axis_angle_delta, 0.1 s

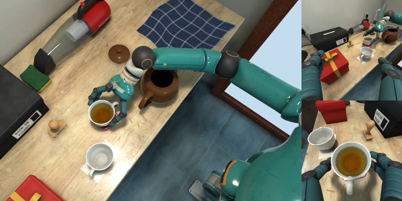R 609 69 70, 12 75 -65, 99 -17 0, 83, tips 0 -52 145, 12 50 147, -12 46 147. L 426 378 214, 75 -53 -39, -61 -79 -11, 126, tips 0 75 145, 12 -74 147, -12 -74 147. Camera 351 253 922, 17 -34 -92, -80 -60 8

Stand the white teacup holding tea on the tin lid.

right position: 0.0 0.0 0.1; rotation: 0.60 -0.80 -0.01 0.1; gripper: 9.9; thumb: 0.0 -0.8 0.0; index: 0.0 0.9 0.0; middle: 0.0 1.1 0.0
